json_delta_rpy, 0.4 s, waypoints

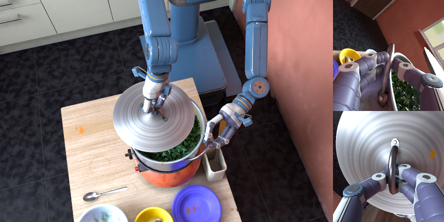R 686 -335 490, 19 -21 -96, -65 71 -28, 0, tips 0 -1 144, 12 5 146, -12 5 146. L 800 -178 401, 53 -83 -19, -46 -47 76, 3, tips 0 12 145, 12 -7 146, -12 -10 147. Camera 1133 -374 1381, -44 8 -90, 24 97 -3

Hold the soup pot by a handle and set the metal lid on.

{"right": {"position": {"x": 9.1, "y": 21.7, "z": -3.1}, "rotation": {"roll": 0.4, "pitch": -0.2, "yaw": 0.5}, "thumb": {"thumb_x": 0.0, "thumb_y": 11.6, "thumb_z": -6.2}, "index": {"index_x": 0.0, "index_y": -9.8, "index_z": -4.4}, "middle": {"middle_x": 0.0, "middle_y": -10.4, "middle_z": -4.6}}, "left": {"position": {"x": 1.4, "y": 1.0, "z": -0.8}, "rotation": {"roll": 0.0, "pitch": 0.1, "yaw": 0.0}, "grip": 0.00, "thumb": {"thumb_x": 0.0, "thumb_y": -8.9, "thumb_z": -2.9}, "index": {"index_x": 0.0, "index_y": 3.8, "index_z": -1.3}, "middle": {"middle_x": 0.0, "middle_y": 8.8, "middle_z": -3.7}}}
